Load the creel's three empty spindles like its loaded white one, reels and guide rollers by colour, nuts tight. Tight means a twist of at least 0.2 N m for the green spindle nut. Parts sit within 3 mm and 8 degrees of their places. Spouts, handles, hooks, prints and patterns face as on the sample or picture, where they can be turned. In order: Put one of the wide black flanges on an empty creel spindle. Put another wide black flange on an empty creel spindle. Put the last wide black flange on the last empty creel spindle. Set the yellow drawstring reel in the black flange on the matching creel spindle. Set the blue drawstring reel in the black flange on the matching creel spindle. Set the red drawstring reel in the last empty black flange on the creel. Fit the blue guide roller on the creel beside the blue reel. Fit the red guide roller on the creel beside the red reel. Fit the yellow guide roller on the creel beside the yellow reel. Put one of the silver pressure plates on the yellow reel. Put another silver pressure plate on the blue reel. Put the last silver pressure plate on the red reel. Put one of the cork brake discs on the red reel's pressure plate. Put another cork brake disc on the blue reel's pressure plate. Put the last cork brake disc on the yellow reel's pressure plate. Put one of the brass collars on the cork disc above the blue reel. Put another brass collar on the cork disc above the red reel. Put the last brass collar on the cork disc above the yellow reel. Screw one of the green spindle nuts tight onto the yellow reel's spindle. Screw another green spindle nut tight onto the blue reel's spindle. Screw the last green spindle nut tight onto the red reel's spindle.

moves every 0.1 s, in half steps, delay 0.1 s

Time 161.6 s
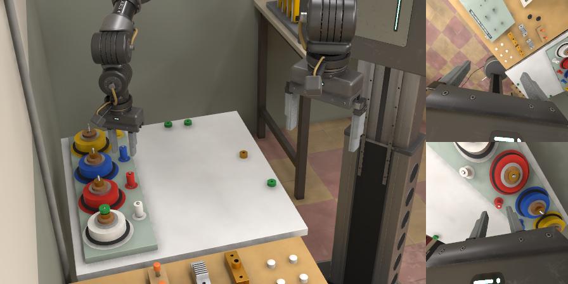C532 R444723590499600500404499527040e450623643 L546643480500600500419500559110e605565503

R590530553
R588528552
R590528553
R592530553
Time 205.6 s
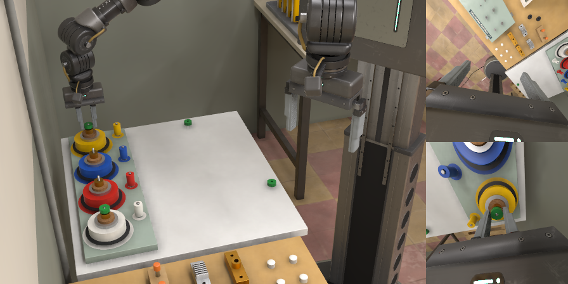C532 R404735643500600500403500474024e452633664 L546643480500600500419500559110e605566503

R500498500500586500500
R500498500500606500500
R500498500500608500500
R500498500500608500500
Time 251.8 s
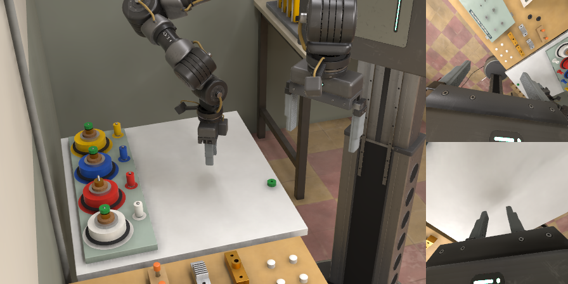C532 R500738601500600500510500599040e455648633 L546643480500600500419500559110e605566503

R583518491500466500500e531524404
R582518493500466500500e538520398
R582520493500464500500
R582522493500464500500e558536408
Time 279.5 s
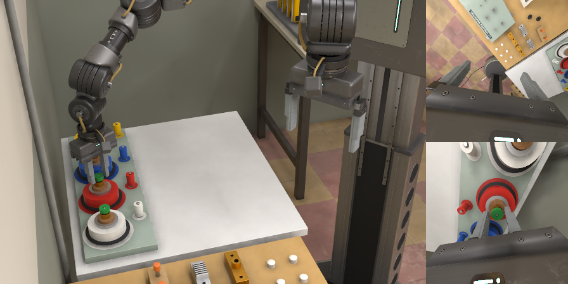C532 R422735577500600500435500424033e454631619 L546643479500600500419500559110e605566503

hold
hold
R500498500500504500479
R502498501500514500500
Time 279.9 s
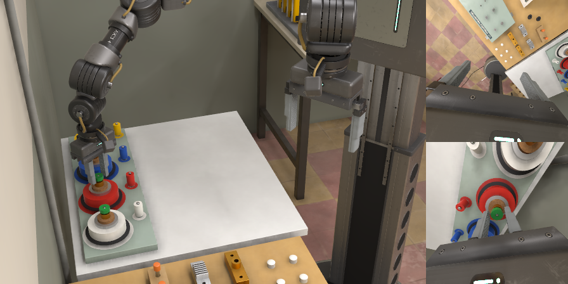C532 R422735577500600500438500422033e454631618 L546643479500600500419500559110e605566503

R502500501500550500500
R500500500500586500500
R500500500500604500500
R502500501500608500500
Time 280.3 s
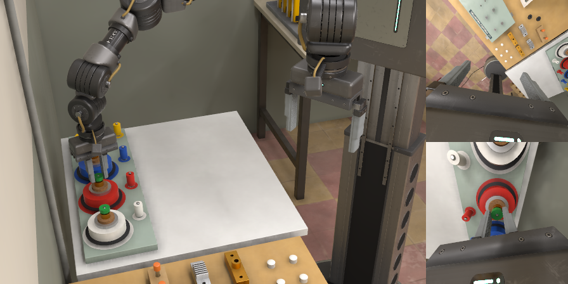C532 R422734577500600500406500466025e455633619 L546643479500600500419500559110e605566503

R502500501500608500500
R502500501500608500500
R502500501500608500500
R502500501500608500500
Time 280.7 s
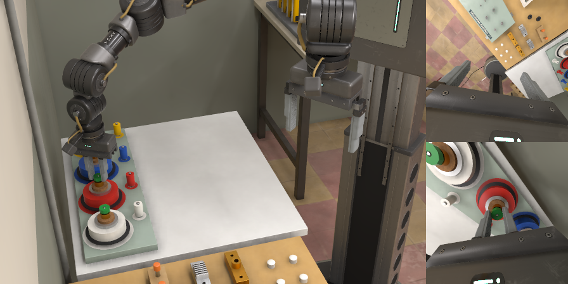C532 R422734577500600500406500535025e455637620 L546643479500600500419500559110e605566503

R502500501500608500500
R502500501500608500500
R502500501500608500500
R504500502502608501500
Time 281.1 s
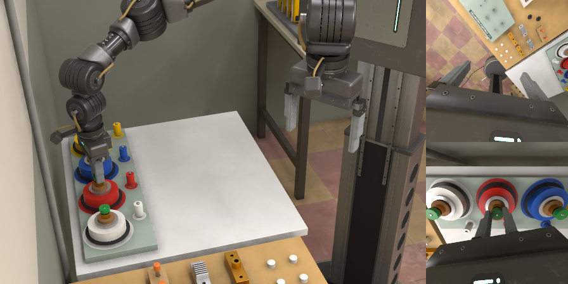C532 R422735577500600500470500595025e456641621 L546643479500600500419500559110e605566503

R504500500502608501500
R503500499500608500500
R503500499500610500500
R503500499500610500500
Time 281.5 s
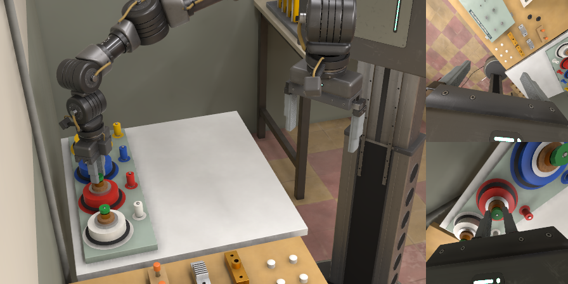C532 R422735578500600500549500587025e457644622 L546643480500600500419500559110e605566503

R503500499500608500500
R503500499500606500500
R503500499500608500500
R503500499500608500500
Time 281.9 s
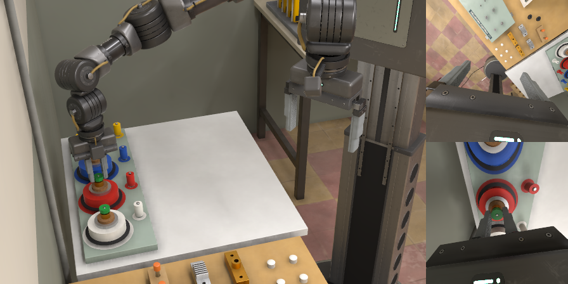C532 R422735578500600500597500525025e457647622 L546643480500600500419500559110e605566503

R503500499500608500500
R503500499500608500500
R501500498500608500500
R501500498500608500500
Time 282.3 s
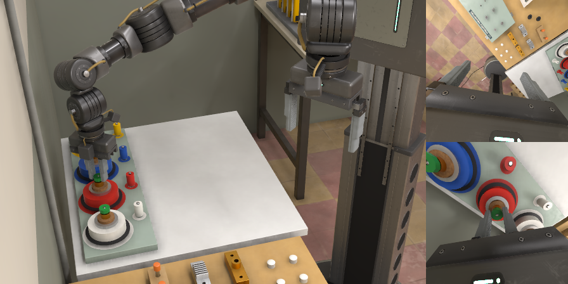C532 R422735578500600500585500447025e458650622 L546643480500600500419500559110e605566503

R501500498500608500500
R501500498500608500500
R501500498502606501500
R501500498502600501500
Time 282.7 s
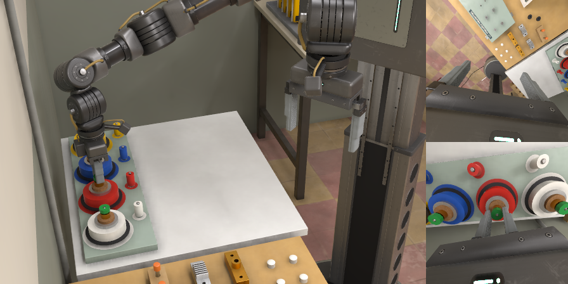C532 R422735578500600500530500405025e459652622 L546643480500600500419500559110e605566503

R500500500500564500500
R500500500500522500500
hold
hold
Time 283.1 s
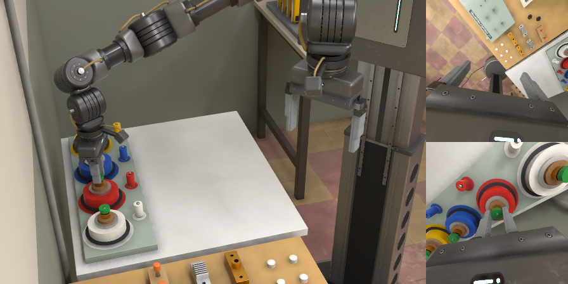C532 R422735578500600500492500400025e460653621 L546643479500600500419500559110e605566503

R500500500499498502510
R500500500499488502508
R500500500500450500500
R501498498500412500500
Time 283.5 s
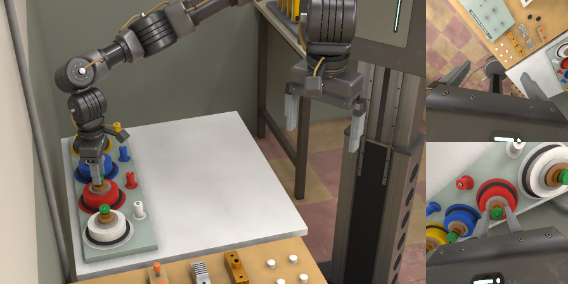C532 R422735578500600500508500400033e460653622 L546643480500600500419500559110e605566503

R500498500500396500500
R502500501500394500500
R500500500500392500500
R499500502500392500500e494484499
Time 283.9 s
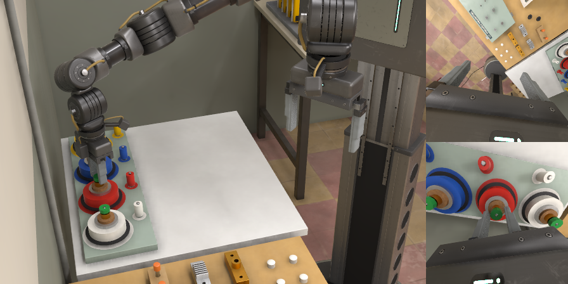C532 R422735577500600500570500428033e459652622 L546643479500600500419500559110e605566503

R499500502500392500500
R500500500500392500500
R503500499501392498500
R502500501500392500500
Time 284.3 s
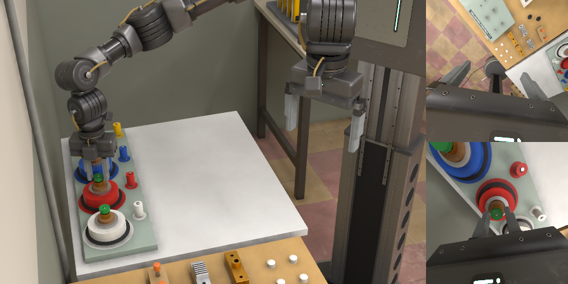C532 R422735578500600500599500512033e458648622 L546643480500600500419500559110e605566503

R500498500500392500500
R500500500500394500500
R500500500500392500500
R500500500500392500500
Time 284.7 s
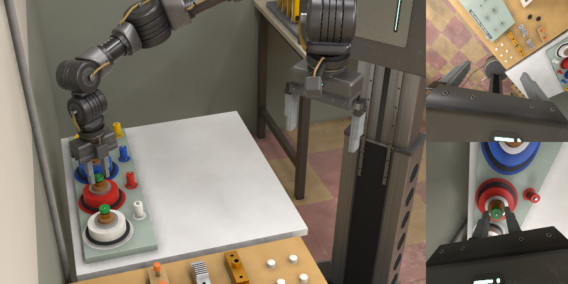C532 R422735577500600500568500573033e457646622 L546643479500600500419500559110e605566503

R500500500500392500500
R500500500498394499500
R500500500501392498500
R500500500500392500500
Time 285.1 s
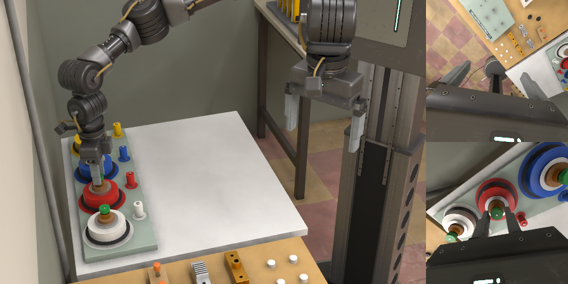C532 R422735578500600500494500600033e456643622 L546643479500600500419500559110e605566503

R501498498498392499500e494478499
R499500502498392499500
R500498500500392500500
R502500501500392500500
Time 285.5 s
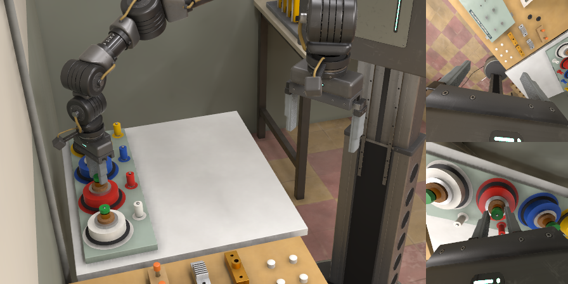C532 R422735578500600500417500556033e455639621 L546643479500600500419500559110e605566503

R501500498500394500500
R500500500500392500500
R500500500498392499500
R500500500498392499500
